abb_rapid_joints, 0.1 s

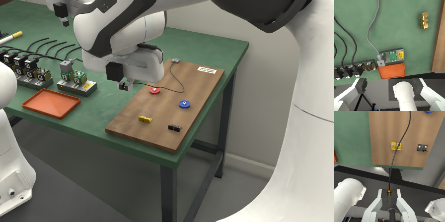R joints 24 19 40 114 -16 51 57, 342 170 171, 1 1 -100, 27 -96 -1, 6. L joints -11 -16 -6 146 -2 50 -15, 467 485 207, 0 0 -100, 0 -100 0, 80. Camera -164 -339 635, 63 47 -61, 59 -81 -1
T_ROB_R: MoveAbsJ [24.0,19.3,40.3,114.0,-15.9,51.4,56.8], vmax, fine, tool0;
T_ROB_R: g_MoveTo 5.8;
T_ROB_L: MoveAbsJ [-10.8,-16.3,-6.2,146.4,-2.2,49.9,-15.4], vmax, fine, tool0;
T_ROB_L: g_MoveTo 80.0;

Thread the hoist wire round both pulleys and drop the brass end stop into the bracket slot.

T_ROB_R: MoveAbsJ [24.8,14.4,42.7,115.1,-12.0,54.7,59.7], vmax, fine, tool0;
T_ROB_R: g_MoveTo 0.3;
T_ROB_L: MoveAbsJ [-10.9,-16.2,-6.3,146.4,-2.3,49.8,-15.4], vmax, fine, tool0;
